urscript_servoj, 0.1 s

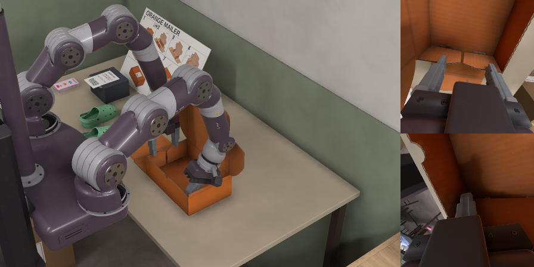R joints -9 67 3 90 17 47 -87, 383 -91 41, -45 14 -88, 88 -12 -47, 0. L joints -11 43 21 97 0 19 -80, 436 117 83, -1 0 -100, -100 1 1, 76. Torso joints 794. Base. Camera -444 -1255 1349, 48 64 -60, 80 -60 0
servoj([-0.1546, 1.1719, 0.0508, 1.5794, 0.2907, 0.8118, -1.5124]) # right
rq_move(255) # right
servoj([-0.1882, 0.7570, 0.3617, 1.6965, 0.0076, 0.3375, -1.4034]) # left
rq_move(49) # left
set_torso([0.794])
set_base([0.000, 0.000, 0.0000])

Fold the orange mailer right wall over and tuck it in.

servoj([-0.1953, 1.2131, 0.0416, 1.5366, 0.1620, 0.8296, -1.3379]) # right
servoj([-0.1886, 0.7715, 0.3752, 1.6951, -0.0027, 0.2961, -1.3947]) # left
rq_move(50) # left
set_torso([0.793])
set_base([0.000, 0.000, -0.0002])
